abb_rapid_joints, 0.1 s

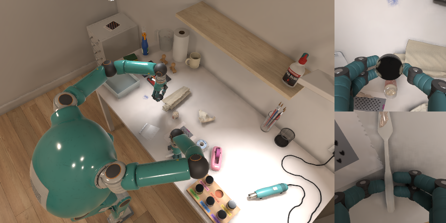R joints 118 66 -115 116 -92 54 3, 441 -198 -2, 0 0 -100, -35 -94 0, 9, tips 0 -15 128, 12 11 129, -12 11 129. L joints 100 45 -59 78 -97 99 63, 585 121 124, -1 1 -100, 99 17 0, 32, tips 0 25 145, 12 -24 146, -12 -24 146. Torso joints 401. Base. Camera 7 -601 1305, 38 42 -82, 77 -64 3
T_ROB_R: MoveAbsJ [118.3,65.5,-115.2,115.9,-91.8,54.2,3.1], vmax, fine, tool0;
T_ROB_R: g_MoveTo 8.6;
T_ROB_R: Set_thumb [0.0,-14.8,128.1];
T_ROB_R: Set_index [11.5,10.8,129.5];
T_ROB_R: Set_middle [-11.5,10.9,129.4];
T_ROB_L: MoveAbsJ [100.4,45.0,-59.0,77.9,-97.4,99.3,63.0], vmax, fine, tool0;
T_ROB_L: g_MoveTo 32.3;
T_ROB_L: Set_thumb [0.0,25.2,145.1];
T_ROB_L: Set_index [11.5,-24.5,146.3];
T_ROB_L: Set_middle [-11.5,-24.1,146.1];
Set_torso [401.4];
Set_base [0.0,0.0,0.0];

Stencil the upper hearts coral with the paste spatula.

T_ROB_R: MoveAbsJ [118.2,65.4,-115.3,115.8,-91.8,54.1,3.1], vmax, fine, tool0;
T_ROB_R: g_MoveTo 0.0;
T_ROB_R: Set_thumb [0.0,-10.8,127.1];
T_ROB_R: Set_index [11.5,7.1,128.6];
T_ROB_R: Set_middle [-11.5,7.1,128.6];
T_ROB_L: MoveAbsJ [100.4,45.0,-59.0,77.9,-97.4,99.3,62.9], vmax, fine, tool0;
T_ROB_L: g_MoveTo 17.4;
T_ROB_L: Set_thumb [0.0,-6.1,131.9];
T_ROB_L: Set_index [11.5,1.3,136.4];
T_ROB_L: Set_middle [-11.5,3.1,134.7];
Set_base [0.0,-0.1,0.0];
